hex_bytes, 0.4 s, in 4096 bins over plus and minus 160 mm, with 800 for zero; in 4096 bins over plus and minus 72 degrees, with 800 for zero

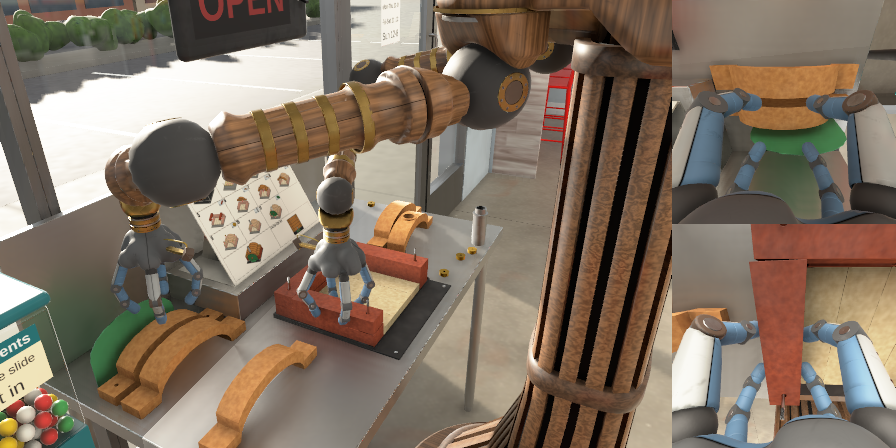R -22 720 1044, -2 100 -4, 97 2 25, 77, tips 0 -52 178, 43 2 178, 2 44 177, -47 -2 178. L -399 630 954, 0 100 0, 25 0 -97, 92, tips 0 56 179, 56 0 179, 0 -56 179, -56 0 179. Base. Camera 787, -2 43 90, 100 4 0

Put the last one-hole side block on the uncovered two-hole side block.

7F680A7FB80080080099780073583C91981F86B82890385E6F27DA86080080080080080080087E800800800800800800800800800800800800800800800
